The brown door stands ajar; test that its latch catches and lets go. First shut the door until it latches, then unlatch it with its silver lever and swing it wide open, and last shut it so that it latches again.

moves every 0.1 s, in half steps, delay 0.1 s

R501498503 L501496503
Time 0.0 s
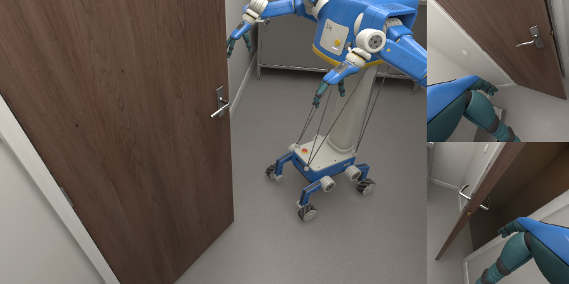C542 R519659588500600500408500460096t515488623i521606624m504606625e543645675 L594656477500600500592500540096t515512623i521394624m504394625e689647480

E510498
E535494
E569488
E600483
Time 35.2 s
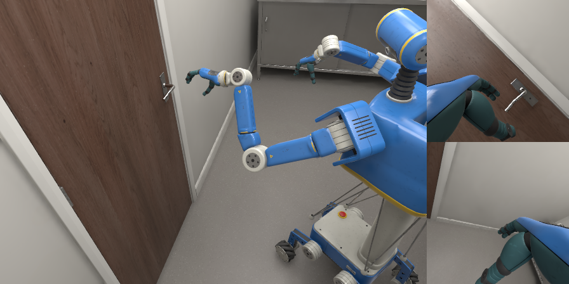C542 R602699590500600500443500582096t515488623i521606624m504606625e692685584 L471669532441577525571564471070t515495625i521410625m504411626e529708457

hold
hold
hold
hold
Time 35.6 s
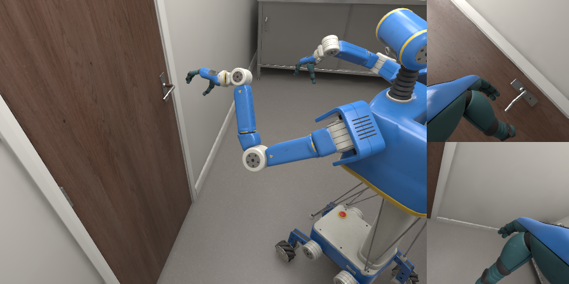C542 R602699590500600500443500582096t515488623i521606624m504606625e692685584 L471669532441577525571564471070t515495625i521410625m504411626e529708457

hold
hold
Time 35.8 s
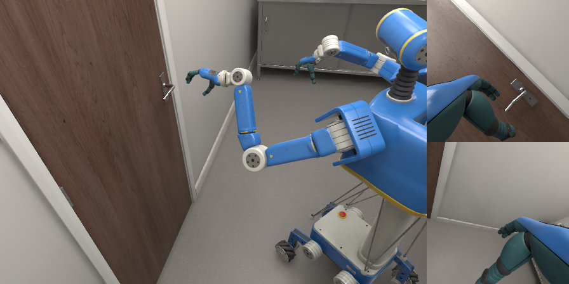C542 R602699590500600500443500582096t515488623i521606624m504606625e692685584 L471669532441577525571564471070t515495625i521410625m504411626e529708457

hold
hold
hold
hold
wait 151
done
